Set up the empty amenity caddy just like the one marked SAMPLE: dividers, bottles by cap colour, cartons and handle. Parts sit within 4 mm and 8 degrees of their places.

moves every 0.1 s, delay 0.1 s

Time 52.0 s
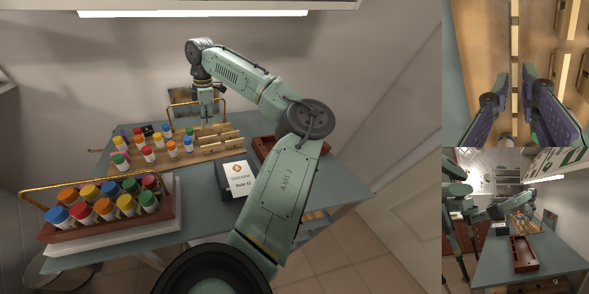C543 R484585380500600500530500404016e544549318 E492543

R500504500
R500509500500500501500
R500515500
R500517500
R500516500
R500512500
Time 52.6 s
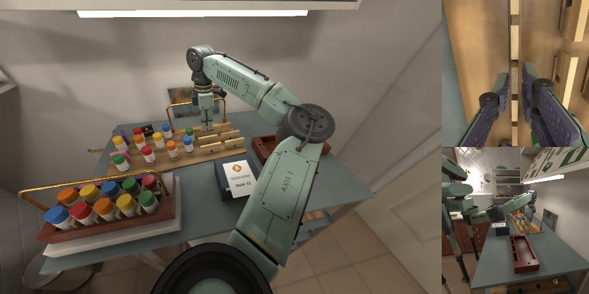C543 R484592380500600500530500404016e546553318 E492543

hold
hold
R500500500500500500484
hold
hold
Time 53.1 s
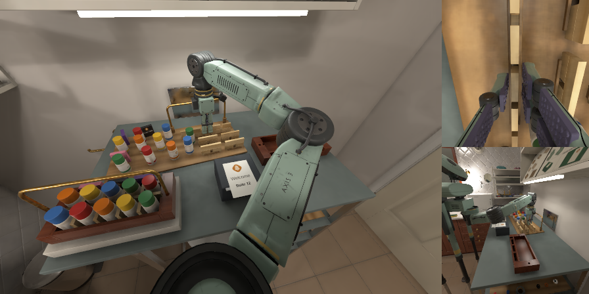C543 R484594380500600500530500404013e547554318 E492543

hold
hold
hold
hold
hold
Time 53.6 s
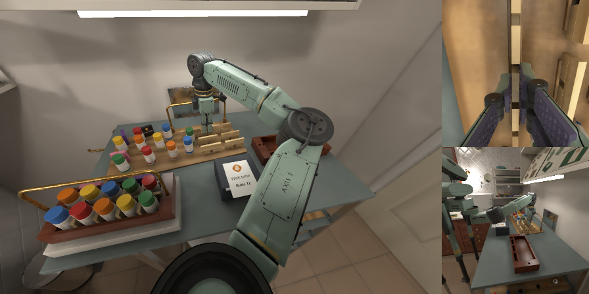C543 R484594380500600500530500405007e547554318 E492543

R500494500e498494499
R501488500e498492498
R504484501e498491498
R509483503
R521485504499500500500
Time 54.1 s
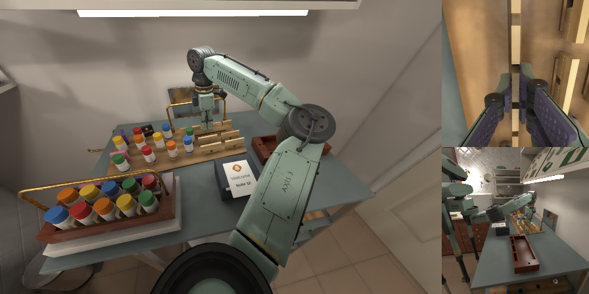C543 R485589381500600500530500405007e546550317 E492543

R533488504
R542489500498501500500e515496487
R549488495497502499500e518495483
R551489491496502499500e519496482
R551491488496502499500e520498480
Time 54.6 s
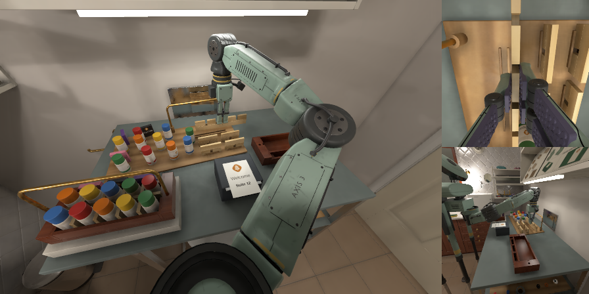C543 R506582380500600497528497404007e554549310 E492543

R550494487497502499500e520499479
R552495485497502499500e520498477
R551497485497502499500e517490474
R550499485497502499500e515489474
R551501484497502499500e515496477
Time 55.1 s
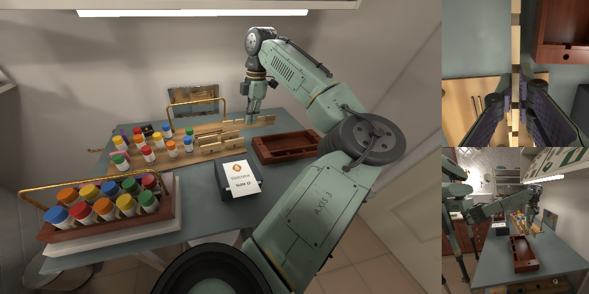C543 R534579373501600491524491403007e564546297 E492543

R550502483497501500500e515502480
R549502484496501500500e513503482
R548501485497502499500e510501486
R540503487498502499500e508501488
R530504490
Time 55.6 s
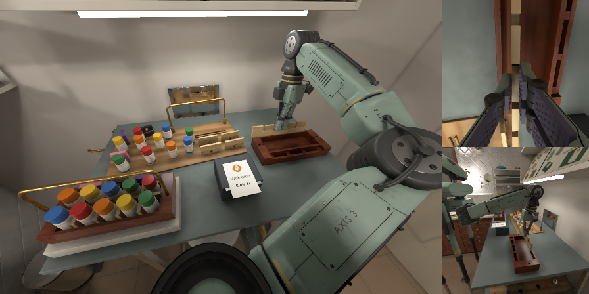C543 R560580364500599485521486403007e571547287 E492543

R518506494499500499500
R507508498e501497495
R502507499
hold
hold
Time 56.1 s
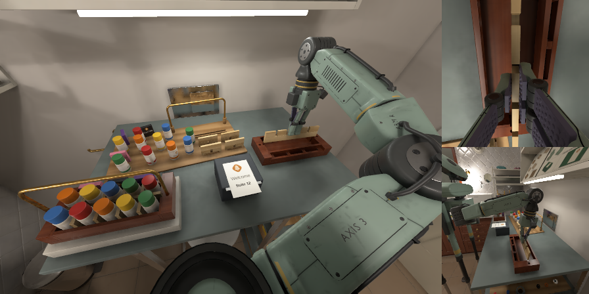C543 R567583362501599484521484404007e572547285 E492543

hold
hold
hold
R499499501
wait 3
R500502499
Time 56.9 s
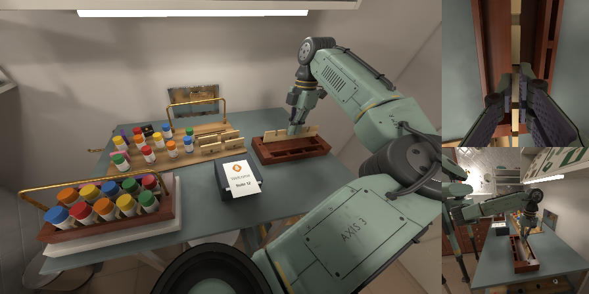C543 R567583362501599484521484403007e572547285 E492543

R500504499
R500504500
R500504501
R499503502500499500500
R499502502500498501500
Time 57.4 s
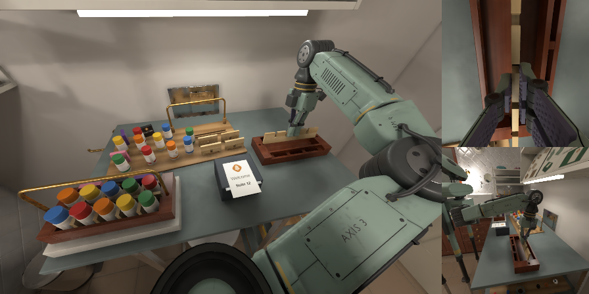C543 R567585362501599484521484404007e573548285 E492543

R501501501
R503502501
R502503501501499499500
R500502501501500498500
R500501502501501498500
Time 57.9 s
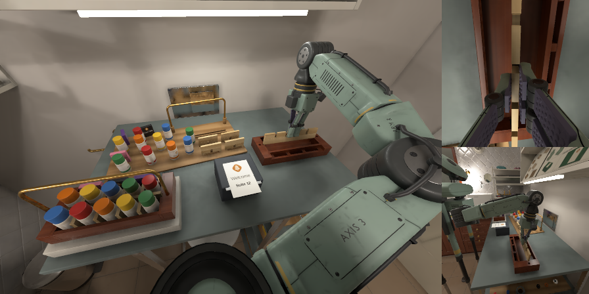C543 R567586363502599484522484404007e573548285 E492543

R500501502501502499500
R500502501504501500500
R500503499508500500500
R500505497511500501500
R500507496511500503500e513506474
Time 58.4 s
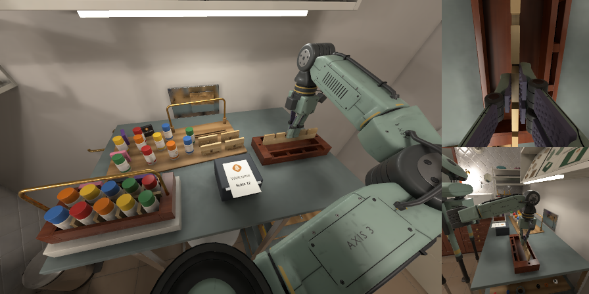C543 R567587362502600494520494402007e576550279 E492543

R500504497507500502500
R500501499
hold
hold
R500505500
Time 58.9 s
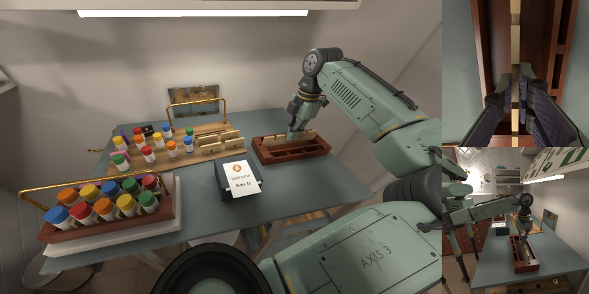C543 R567588361500600500520500402007e578551274 E492543

R500510500
R500512500
R500509500
R500505500
hold
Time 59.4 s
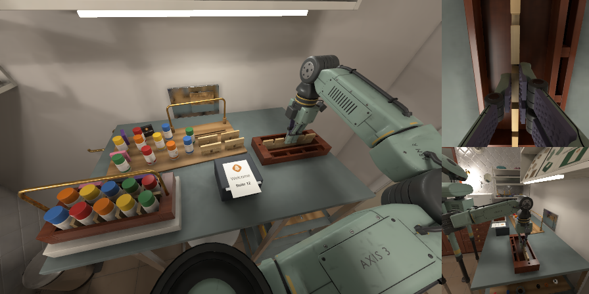C543 R567593361500600500520500402007e579553274 E492543

hold
R500501500500500500510
R500501500500500500509
hold
hold
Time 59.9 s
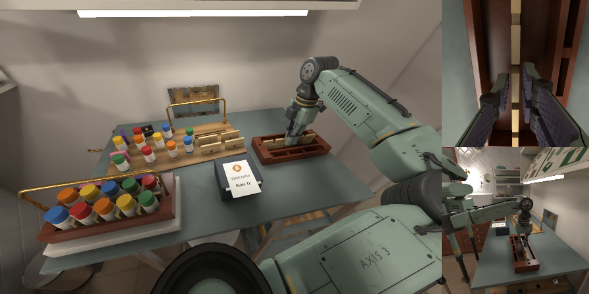C543 R567593361500600500520500402016e579554274 E492543

hold
hold
R500494500
R500489500
R498484500
R495481500e495488502
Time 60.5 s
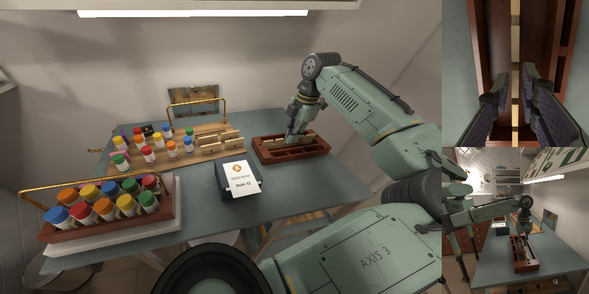C543 R567589361500600500520500402016e579552275 E492543

R486484500500499500500e495489502
R475491500e496493504
R463495500500498500500e495494507
R455496500500497500500e494494510
R450497500500496500500e492493513
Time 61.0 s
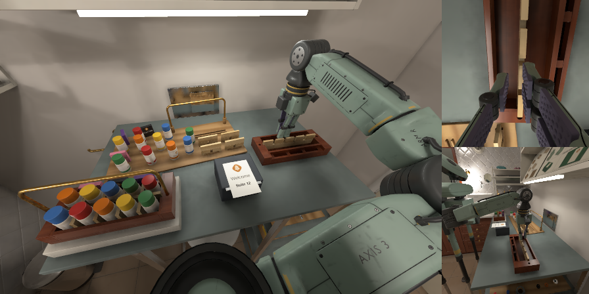C543 R551584361500600500523500403016e576547277 E492543

R450499501500497500500e491494515
R450500501499497501500e490495517
R453500501500497501500e490495517
R458500500500497501500e490496516
R468501500e492497513
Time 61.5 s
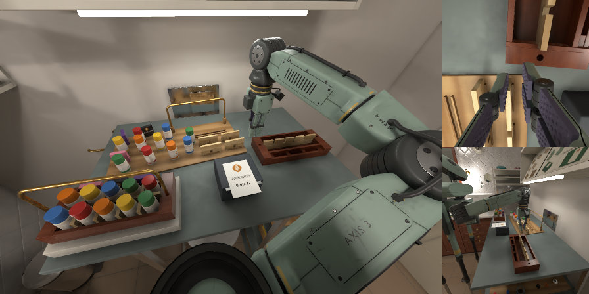C543 R526583361500600500529500404016e571544286 E492543

R479504500500499500500
R489506500
R496505500
hold
hold
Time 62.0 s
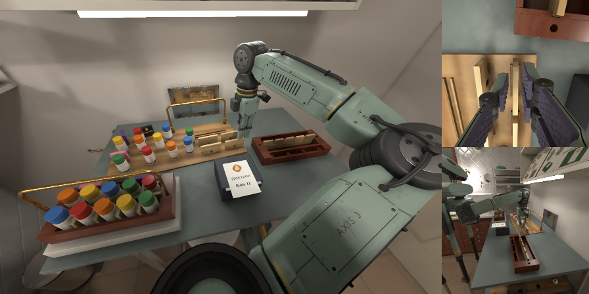C543 R520585361500600500530500405016e569544289 E492543

R500500500
hold
R500503500
R500506500
R500511500
R500514500
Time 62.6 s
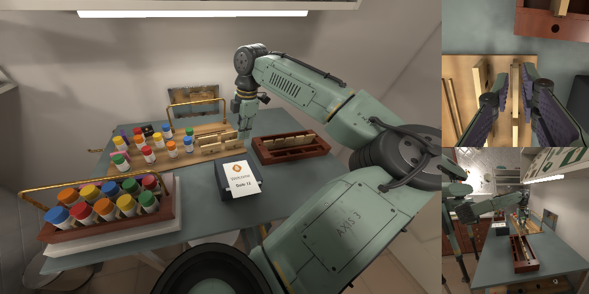C543 R520588362500600500530500405016e570546289 E492543

R500513500
R500509500
Re500499499
hold
hold
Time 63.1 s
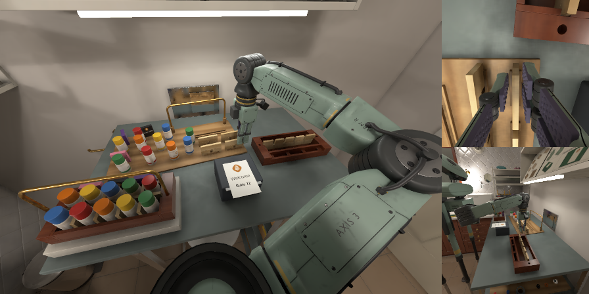C543 R520592361500600500530500405016e570547289 E492543

R500500500500500500484
hold
hold
hold
hold
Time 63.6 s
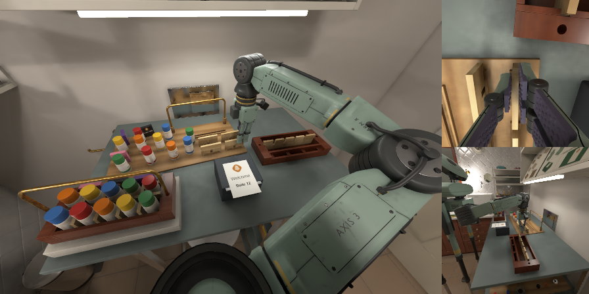C543 R520592361500600500530500405008e570547289 E492543

hold
hold
hold
R500494500
R500488499
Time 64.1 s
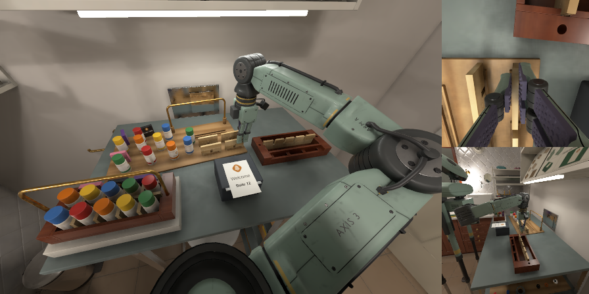C543 R520591361500600500530500405007e570547289 E492543

R503482498500501500500
R507479497500503500500
R511482495501509500500e500488488
R514488494502515499500e502488484
R513492494502517499500e503491485
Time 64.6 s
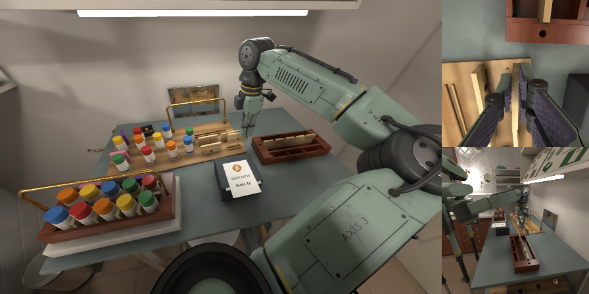C543 R524582359501600502517502402007e570542284 E492543

R511494496503518499500
R510495496503518499500e505503492
R511495495503518499500e506506493
R511495495503518499500
R511495496503519499500e505502492
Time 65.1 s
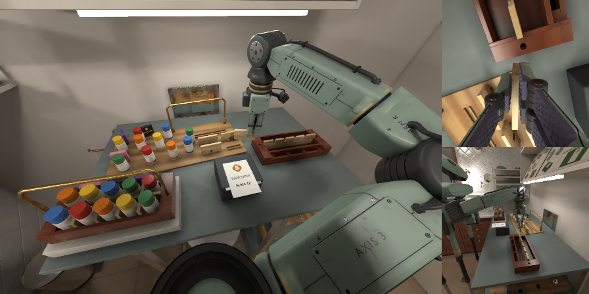C543 R530579357504600507484507402007e573541278 E492543

R511495495503518500500e507509494
R512496495503518500500
R512497495503518500500
R511496496504518500500
R511497496504518500500
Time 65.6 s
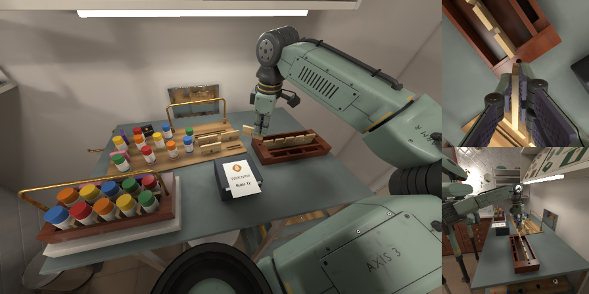C543 R536577354507599511451513414007e575543273 E492543

R512498495504518501500e505504490
R512499495504518501500e507511493
R511499496504518501500e505506491
R511500496504518501500e503500488
R511500496504518501500e502497487
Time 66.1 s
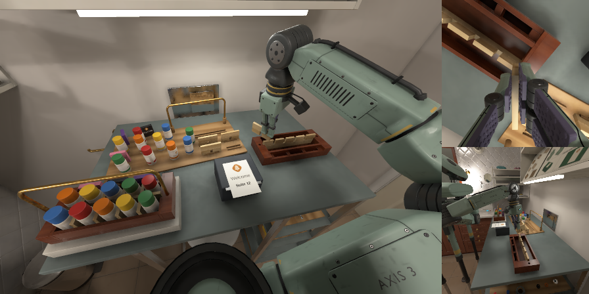C543 R542576352510598516425518437007e578545267 E492543

R511500496504517502500e502498487
R511501496504518502500e502498486
R510501496505518502500e502498486
R510501496505517502500
R513502495505516502500
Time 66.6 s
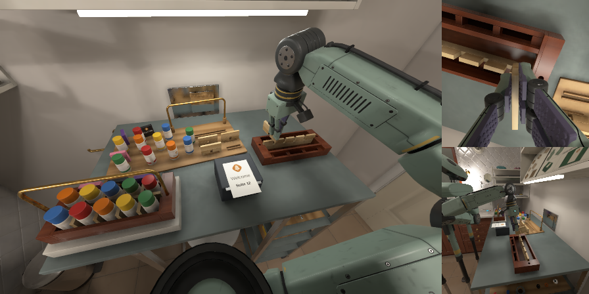C543 R548577350513597521408519466007e579544260 E492543

R514504495504514502500
R510507496502508501500
R505509498
R502507500
R501503500500500500500
